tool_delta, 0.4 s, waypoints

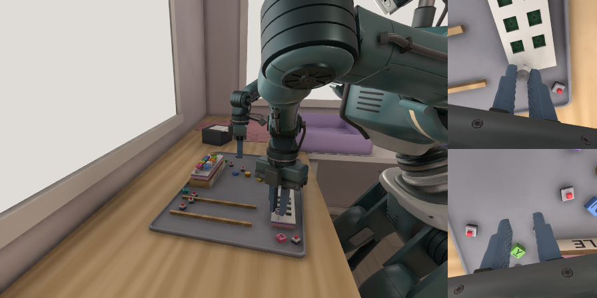R 61 339 907, 0 100 0, -9 0 -100, 26. L 130 335 521, 0 100 -1, 76 -1 -65, 15. Base. Camera 390, 0 33 94, 100 0 0

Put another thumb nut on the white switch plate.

R405470508500500541500 L500499504500500500494 B500500500
